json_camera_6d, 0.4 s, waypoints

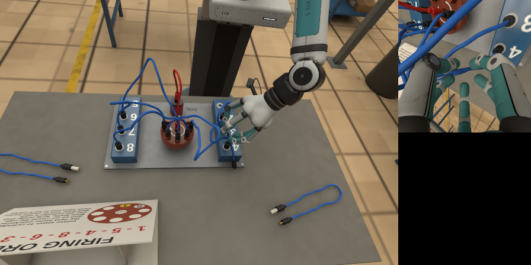R 94 -5 663, -63 50 60, 59 80 -5, 36, tips 0 -26 147, 25 -8 146, 15 21 146, -15 21 146, -25 -8 147. Base. Camera 1537, 12 -53 -84
{"arm": {"position": [0.094, -0.005, 0.663], "rotation": [0.508, -0.325, 0.798, 0.592, 0.804, -0.049], "gripper": 0.036, "thumb": [0.000, -0.026, 0.147], "index": [0.025, -0.008, 0.146], "middle": [0.015, 0.021, 0.146], "ring": [-0.015, 0.021, 0.146], "little": [-0.025, -0.008, 0.147]}, "base": [0.000, 0.000, 0.000]}

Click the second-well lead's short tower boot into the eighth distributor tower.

{"arm": {"position": [0.088, -0.008, 0.660], "rotation": [0.529, -0.498, 0.687, 0.666, 0.746, 0.027], "gripper": 0.036, "thumb": [0.000, -0.026, 0.147], "index": [0.025, -0.009, 0.146], "middle": [0.015, 0.021, 0.146], "ring": [-0.016, 0.021, 0.146], "little": [-0.025, -0.008, 0.147]}, "base": [0.000, 0.000, 0.000]}
